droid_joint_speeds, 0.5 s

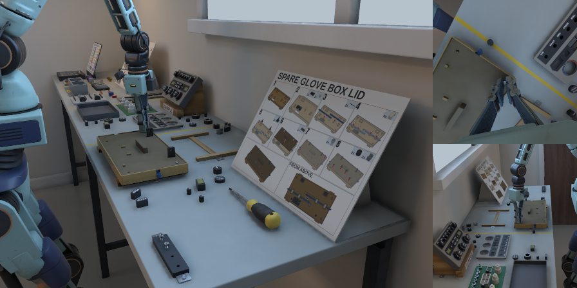R joints 9 30 27 127 -25 25 -104, 407 107 56, 4 6 -100, 63 77 7, 8. Torso joints 417. Base. Camera 87 -1110 422, 41 85 -33, 90 -44 -1

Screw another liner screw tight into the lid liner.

[-0.46, -0.07, -0.52, 0.00, 0.63, -0.06, 1.65, 0.96, 0.000, 0.000, 0.000, 0.000]
